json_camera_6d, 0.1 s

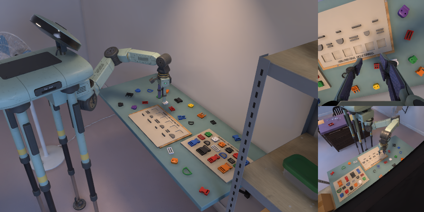R 23 -55 1723, -2 83 55, -30 -53 79, 46. Base. Camera 1042, 0 -83 -55
{"arm": {"position": [0.023, -0.055, 1.723], "rotation": [-0.955, 0.151, -0.256, -0.297, -0.534, 0.792], "gripper": 0.046}, "base": [0.000, 0.000, 0.000]}

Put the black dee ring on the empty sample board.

{"arm": {"position": [0.072, -0.014, 1.718], "rotation": [-0.981, 0.110, -0.162, -0.196, -0.543, 0.817], "gripper": 0.046}, "base": [0.000, 0.000, 0.000]}
